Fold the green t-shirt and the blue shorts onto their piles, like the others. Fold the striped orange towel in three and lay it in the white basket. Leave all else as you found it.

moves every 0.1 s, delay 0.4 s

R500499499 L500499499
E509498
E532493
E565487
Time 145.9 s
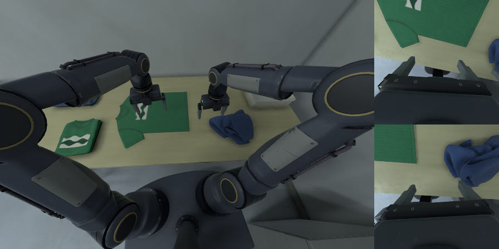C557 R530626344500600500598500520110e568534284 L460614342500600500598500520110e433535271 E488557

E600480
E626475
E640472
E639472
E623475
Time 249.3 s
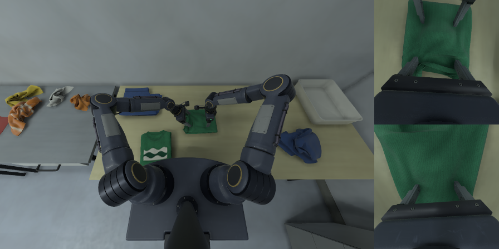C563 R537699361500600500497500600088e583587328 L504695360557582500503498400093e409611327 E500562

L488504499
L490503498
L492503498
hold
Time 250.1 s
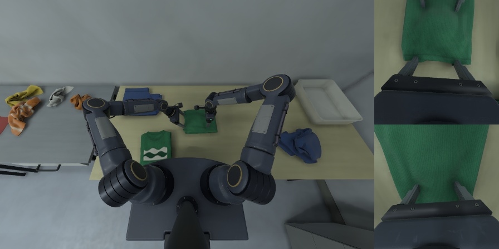C563 R537700361500600500497500600088e583587328 L495698360557582500503498400093e403613323 E500562

R504474499500511505500 L500482502
R508471498499514507500 L500480502
R512473499499515508500 L501482503
R513478499498515508496 L501485503500500500488
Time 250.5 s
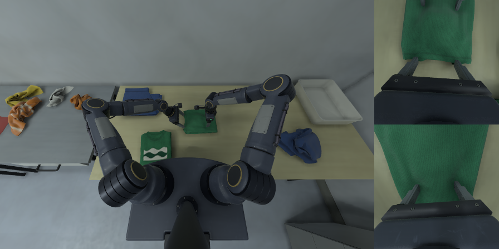C563 R537697361499600500500500600088e585585326 L495697360557582500503498400093e402611323 E500562

R512486499497515508500 L503489503
R510493499496514508500 L506493503500500500495
R510496499495514509500 L511495504
R512496499494514510500 L517496504500500500494e512502508
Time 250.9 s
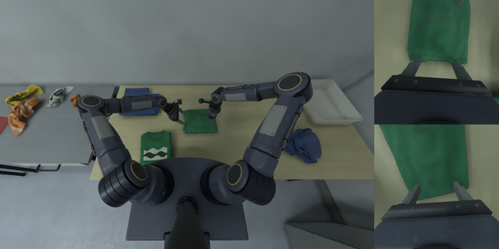C563 R541686361489599500519502598081e593578319 L495690361557582500503498400076e402607323 E500562

R514496499494513510500 L522496504e516504510
R515497499495513510497 L526497505500500500494
R515497499495514509500 L528497506
R515496500495514509496 L530496507501500500494
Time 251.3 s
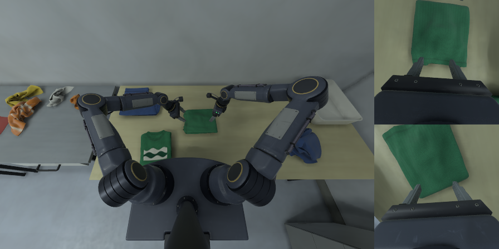C563 R545683361477597497539512592081e601580314 L498687363557582500503498400060e405606325 E500562

R514496500495513509500 L530497506
R512497500495513510500e519515487 L531497505500500500494
R510497500495514510500 L528497505
R508498499494514510500 L527498505500500499496
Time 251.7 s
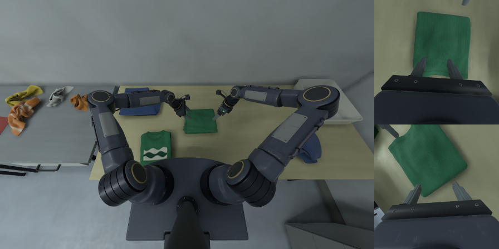C563 R552682361463593496553525581081e609584308 L509686366557582500503498400048e415606330 E500562

R504498499494513509500 L523499504
R500498499493512509497 L520499503e518505505
R498499499492511510500 L518499502501499500500e518505505
R498500499491510511500 L517500502
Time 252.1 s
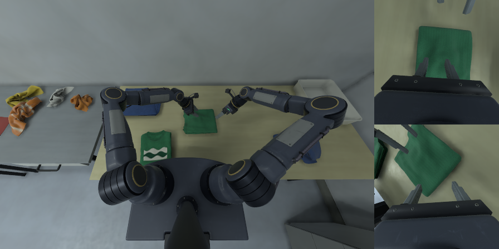C563 R556682361449586498564539567077e616590302 L522686368557582499503498400038e425608335 E500562

R497502498490509511500 L517501502
R497505498489509511500 L516503502
R497506498490509511500 L515503502
R497507499490509511497 L514504501
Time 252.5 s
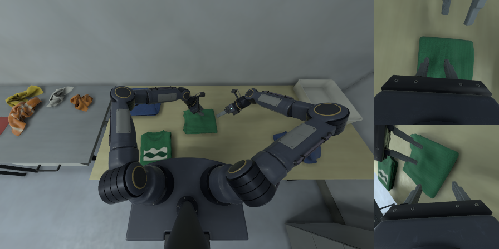C563 R557681361438578499567554550074e619595300 L531685370557582500503498400038e433609336 E500562

R497508499490509510500 L513504501
R497510499490509510500 L512505500
R498510499490509510500 L511505500
R498511499490509511500 L510506500
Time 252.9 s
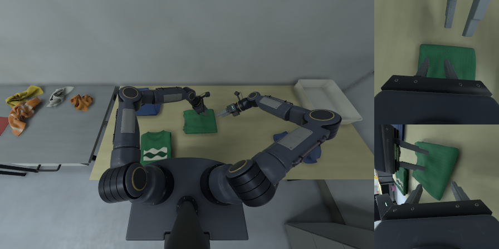C563 R556683361425567497562571532071e621604299 L537687371557582500503498400038e439611337 E500562

R498509499492507509500 L507505500
R498507499495505506500 L504503500
R499503499497503503500
L500500499
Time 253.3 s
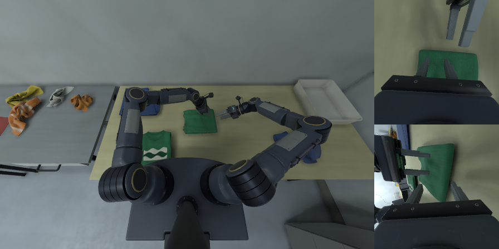C563 R555688361416554498553584513071e622614298 L543689372557582500503498400038e444613338 E500562

hold
hold
hold
hold
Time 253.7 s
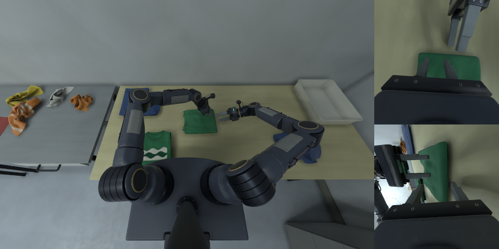C563 R555691361412547500547588503071e622618298 L545691372557582500503498400038e446614338 E500562

R498499500 L498499499
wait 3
R499500499500500500497 L500501500
R498501499 L500505500
R497502499 L500509501
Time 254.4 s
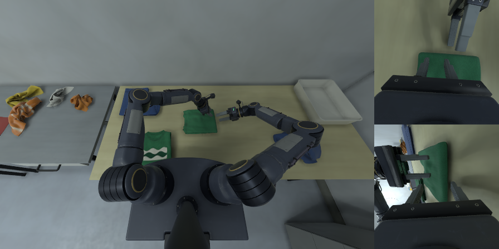C563 R555691361412547500547588503071e622618298 L544691372557582500503498400038e446614338 E500562

R497503499500500500492 L499511502
R497503499 L499511503
R498503499 L500512502
R498502499 L500509501
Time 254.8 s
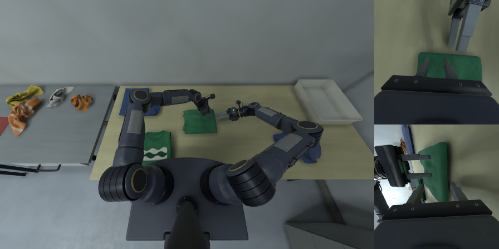C563 R554691361412547500547588503068e621619298 L545693372557582500503498400038e446616338 E500562

R498501499 L500506501500500500497
L499503500
R499500499500500499497
hold
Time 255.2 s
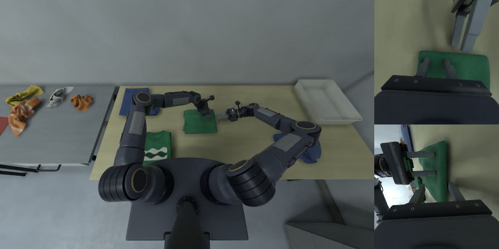C563 R554693361412547500547588503060e621620299 L545698373557582500503498400038e448620338 E500562

hold
hold
hold
hold
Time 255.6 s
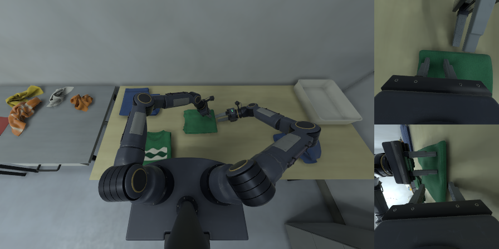C563 R553693361412547500547588503060e621620299 L545699374558582500503498400035e448620338 E500562

hold
L499500499500500500490
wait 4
L500500499500500500497
hold
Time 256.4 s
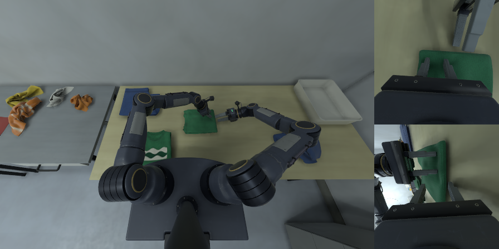C563 R553693361412547500547588503057e621620299 L545699374558582500503498400035e448620338 E500562

hold
L499499499500500500490
hold
L500500499500500500497
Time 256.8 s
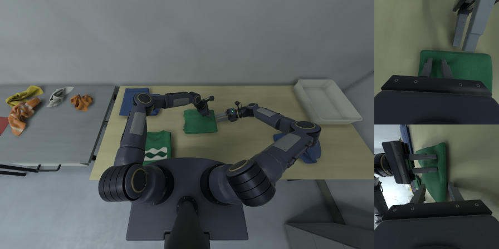C563 R554693361412547500547588503057e621620299 L545699374557582500503498400022e448620338 E500562

hold
hold
L499499499500500500495
L499499499500500500495
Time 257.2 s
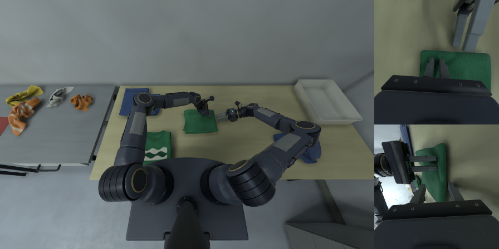C563 R553693361412547500547588503057e621620299 L545699374557582500503498400010e448620338 E500562

hold
hold
hold
hold
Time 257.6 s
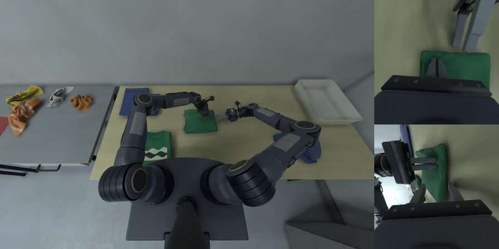C563 R553693361412547500547588503057e621620299 L545699374557582500503498400003e448620338 E500562

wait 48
L499497499
L499494499
L499491499
L499488499
L499486499e497496500
L498486499
L498489499
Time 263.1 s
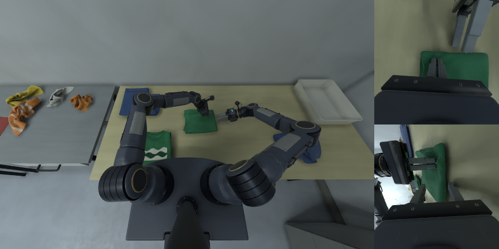C563 R553693361412547500547588503057e621620299 L545697374557582500503498400003e448619338 E500562

L499492500
L500495499
hold
hold
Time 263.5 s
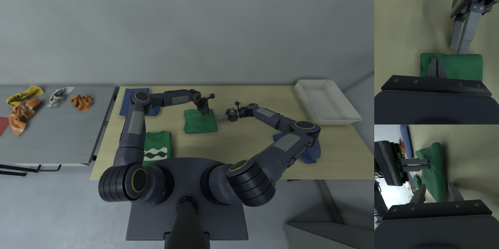C563 R553694361412547500547588503057e621620299 L544693374557582500504498400003e446617338 E500562

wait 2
R495499500501500500503 L498494499
R491499500501500500505 L497490499
R488498500 L497488500
R488498500 L497489499
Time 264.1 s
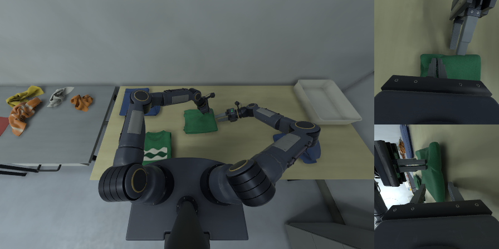C563 R553694361412547500547588503057e621620299 L545692374557582500503498400003e446616338 E500562

L498493499
R497499500 L499497499
hold
hold
